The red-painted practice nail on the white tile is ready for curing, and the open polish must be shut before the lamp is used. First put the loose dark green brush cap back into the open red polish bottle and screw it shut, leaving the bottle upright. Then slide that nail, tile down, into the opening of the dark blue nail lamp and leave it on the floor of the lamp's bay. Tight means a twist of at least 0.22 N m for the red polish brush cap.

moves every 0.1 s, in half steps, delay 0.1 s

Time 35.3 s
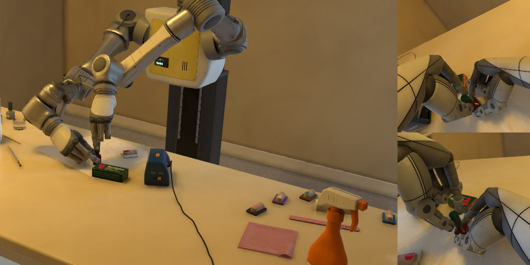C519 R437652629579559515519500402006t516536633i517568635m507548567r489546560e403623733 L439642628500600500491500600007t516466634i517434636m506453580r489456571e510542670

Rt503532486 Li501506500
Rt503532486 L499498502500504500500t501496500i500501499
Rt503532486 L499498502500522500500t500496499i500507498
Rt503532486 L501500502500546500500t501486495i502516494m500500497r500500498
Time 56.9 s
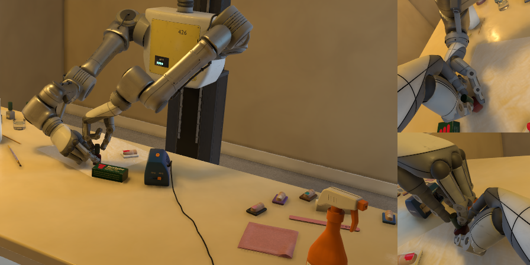C519 R438653629579559515519500402007t516535633i517567634m507548567r489546560e403623733 L439643628500600500600500506005t516465634i517434636m507453580r489457571e532552662

Rt499534485 Li500499500
Rt499534485 Lt500496499i501507498
Rt499534485 Lt502483493i504522493m500500497r500499498
Rt499534485 L499498502499508502500t503471486i506533484r500500497
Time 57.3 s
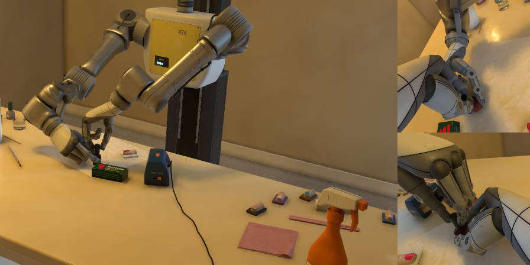C519 R438653629579559515519500402007t516535633i517567634m507548567r489546560e403623733 L439643628500600500600500506003t516463635i517435635m507453580r489457571e532552662

Rt499534485 L499498504499520502500t504467484i507535482m500500496r500500497
Rt499534485 L501498502500534500500t504466484m500500497r500500497
Rt499534485 L501498502500544500500t504467484m500500497r500500497
Rt499534485 L501498502500548500500t504467484m500500497r500500497
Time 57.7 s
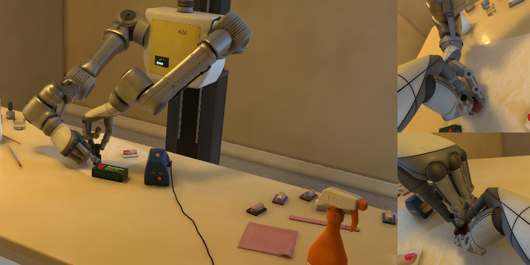C519 R438653629579559515519500402007t516535633i517567634m507548567r489546560e403623733 L439643628500600500599500489001t517462634i517437635m507453576r489456567e532555662

Rt499534485 L499498502500550500500t504468485i507535482m500500497r500499497
Rt499534485 L499498502501550498500t503468485m500500497r500499497
Rt499534485 L499498504501550498500t503468485m500500497r500499497
Rt498534485 L501498504498550499500t503468485m500500497r500499497
